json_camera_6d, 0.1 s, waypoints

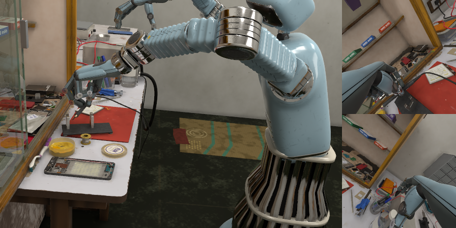R -128 -318 1361, -11 92 39, -99 -14 5, 108, tips 16 23 126, 25 155 127, 7 155 127, -11 156 122, -28 156 103. L -249 -35 1076, -10 92 39, 99 14 -7, 3, tips 16 -80 125, 25 -100 127, 6 -100 127, -9 -65 57, -21 -63 51. Camera 497, 11 -91 -39
{"right": {"position": [-0.128, -0.318, 1.361], "rotation": [-0.102, 0.378, -0.920, -0.989, -0.138, 0.053], "gripper": 0.108, "thumb": [0.016, 0.023, 0.126], "index": [0.025, 0.155, 0.127], "middle": [0.007, 0.155, 0.127], "ring": [-0.011, 0.156, 0.122], "little": [-0.028, 0.156, 0.103]}, "left": {"position": [-0.249, -0.035, 1.076], "rotation": [0.117, -0.374, 0.920, 0.988, 0.137, -0.070], "gripper": 0.003, "thumb": [0.016, -0.080, 0.125], "index": [0.025, -0.100, 0.127], "middle": [0.006, -0.100, 0.127], "ring": [-0.009, -0.065, 0.057], "little": [-0.021, -0.063, 0.051]}}

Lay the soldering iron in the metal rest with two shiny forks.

{"right": {"position": [-0.128, -0.318, 1.362], "rotation": [-0.101, 0.380, -0.920, -0.989, -0.136, 0.052], "gripper": 0.108, "thumb": [0.016, 0.023, 0.126], "index": [0.025, 0.155, 0.127], "middle": [0.007, 0.155, 0.127], "ring": [-0.011, 0.156, 0.122], "little": [-0.028, 0.156, 0.103]}, "left": {"position": [-0.262, -0.028, 1.066], "rotation": [0.550, -0.273, 0.789, 0.828, 0.297, -0.475], "gripper": 0.000, "thumb": [0.017, -0.086, 0.123], "index": [0.024, -0.096, 0.126], "middle": [0.006, -0.096, 0.125], "ring": [-0.010, -0.065, 0.057], "little": [-0.021, -0.063, 0.050]}}
